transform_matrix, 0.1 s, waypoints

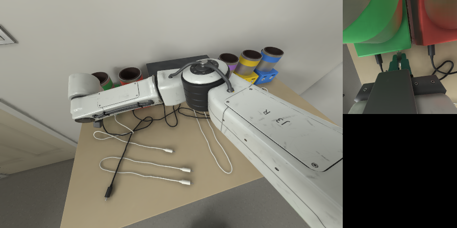R 903 362 53, 33 0 -94, 2 -100 0, 11. Base. Head -14 54. Camera 513 177 498, 56 -15 -81, -25 -97 0
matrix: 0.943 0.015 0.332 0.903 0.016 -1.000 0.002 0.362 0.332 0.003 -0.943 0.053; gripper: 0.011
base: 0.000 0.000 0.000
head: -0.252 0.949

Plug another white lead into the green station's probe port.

matrix: 0.942 0.015 0.335 0.920 0.015 -1.000 0.004 0.362 0.335 0.002 -0.942 0.053; gripper: 0.001
head: -0.254 0.950
